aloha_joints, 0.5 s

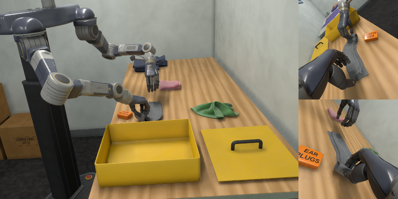R joints 33 66 -117 94 45 -19 21, 428 41 49, 9 19 -98, 42 88 21, 7, tips 15 38 123, 21 60 125, 4 61 125, -13 57 121, -27 59 109. L joints 89 55 -91 96 92 -73 -65, 397 279 99, 2 -7 -100, -38 92 -7, 49, tips 15 -15 124, 21 -79 125, 4 -79 125, -12 -80 122, -28 -82 110. Torso joints 626. Base. Camera 947 -1118 639, -34 86 -38, 94 34 -8
[1.547, 0.958, -1.594, 1.678, 1.600, -1.277, -1.139, 0.51, 0.015, -0.015, 0.124, 0.021, -0.079, 0.125, 0.004, -0.079, 0.125, -0.012, -0.080, 0.122, -0.028, -0.082, 0.110, 0.583, 1.157, -2.036, 1.643, 0.784, -0.340, 0.366, 0.07, 0.015, 0.038, 0.123, 0.021, 0.060, 0.125, 0.004, 0.061, 0.125, -0.013, 0.057, 0.121, -0.027, 0.059, 0.109, 0.626, 0.000, 0.000, 0.000]

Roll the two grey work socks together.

[1.547, 0.964, -1.587, 1.686, 1.605, -1.282, -1.130, 0.51, 0.015, -0.015, 0.124, 0.021, -0.079, 0.125, 0.004, -0.079, 0.125, -0.012, -0.080, 0.122, -0.028, -0.082, 0.110, 0.191, 1.509, -2.147, 1.481, 1.462, -0.422, 0.132, 0.00, 0.015, 0.044, 0.121, 0.020, 0.055, 0.123, 0.004, 0.059, 0.124, -0.013, 0.055, 0.121, -0.027, 0.058, 0.109, 0.622, 0.000, 0.000, 0.000]
